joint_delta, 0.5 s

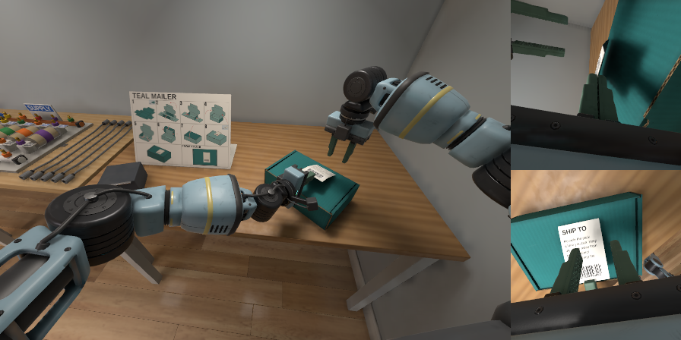R joints 112 42 -77 72 84 -100 82, 607 -329 981, 0 0 -100, -80 -60 0, 38. L joints 104 -2 -106 76 -16 -25 16, 577 -237 932, 56 -80 -21, -13 17 -98, 0. Torso joints 416. Base. Head -8 42. Camera 192 -12 1330, 74 -10 -67, -14 -99 0

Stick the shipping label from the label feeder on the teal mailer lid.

L479498506489479505500500 B500500500 E499500
